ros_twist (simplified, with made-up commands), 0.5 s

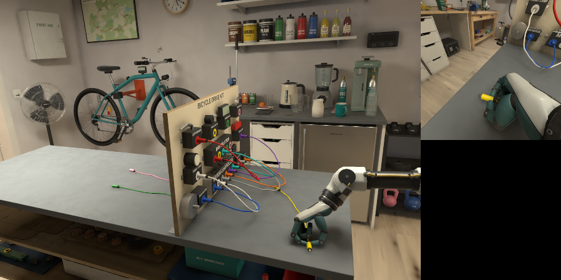R 442 -425 -4, 0 49 -87, 100 0 0, 1, tips 18 34 106, 19 57 107, 7 44 67, -10 41 60, -21 40 54. Base. Camera 515 354 560, 24 -93 -29, -97 -24 -5

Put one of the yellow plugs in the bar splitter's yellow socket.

twist: {linear: {x: 0.000, y: -0.001, z: 0.046}, angular: {x: 0.00, y: 0.00, z: 0.00}}
gripper: {position: 0.000}
thumb: {thumb_x: 0.000, thumb_y: 0.009, thumb_z: -0.004}
index: {index_x: 0.001, index_y: -0.007, index_z: -0.002}
middle: {middle_x: 0.000, middle_y: 0.002, middle_z: -0.006}
ring: {ring_x: 0.000, ring_y: 0.002, ring_z: -0.005}
little: {little_x: -0.001, little_y: 0.003, little_z: -0.005}
cmd_vel: {linear: {x: 0.000, y: 0.000}, angular: {z: 0.000}}
